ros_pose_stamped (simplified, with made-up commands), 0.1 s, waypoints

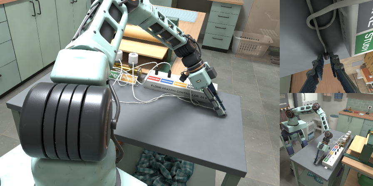R 649 -133 26, 8 -65 -75, 99 12 0, 19. Base. Camera -147 -200 538, 74 39 -55, 51 -85 8
pose: {position: {x: 0.6488, y: -0.1327, z: 0.0259}, orientation: {x: 0.622, y: 0.700, z: -0.232, w: 0.263}}
gripper: {position: 0.0189}
base: {forward: 0.0000, left: 0.0000, turn_left: 0.000}

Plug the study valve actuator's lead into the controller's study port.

pose: {position: {x: 0.6510, y: -0.1323, z: 0.0240}, orientation: {x: 0.650, y: 0.673, z: -0.246, w: 0.252}}
base: {forward: 0.0001, left: -0.0004, turn_left: 0.000}
